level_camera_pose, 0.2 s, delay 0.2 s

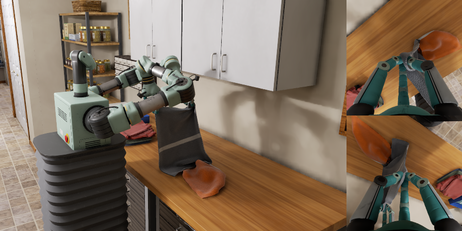R -86 434 1595, 21 98 7, -47 4 88, 0, tips 0 -10 148, 3 4 149, -7 5 148. L 99 427 1717, 44 90 3, 40 -17 -90, 0, tips 0 9 148, 7 -4 149, -3 -6 147. Base. Camera 765, 0 28 96, 100 -1 0
R478609649521598507453504588000t500500500i500500500m500500500 L525607679544590503540483410000t500500500i500500500m500500500 B500500500

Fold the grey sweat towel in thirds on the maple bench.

R473617659520598507453503588032t500525484i470481473m529482476 L520616688542591503542484411031t500474484i469518475m526520477
